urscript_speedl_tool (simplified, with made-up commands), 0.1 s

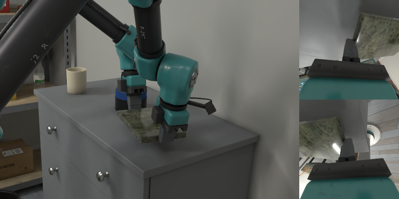R 61 390 876, -9 97 22, 36 24 -90, 0. L -30 386 1085, 10 97 -21, 37 -23 -90, 0. Camera 1299, 1 31 95, 100 -4 0

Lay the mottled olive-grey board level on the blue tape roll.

right: speedl(in_tool([0.001, -0.028, -0.103, 0.00, 0.00, 0.00]), a=5)
right: rq_move(255)
left: speedl(in_tool([0.003, 0.028, -0.099, 0.00, 0.00, 0.00]), a=5)
left: rq_move(255)
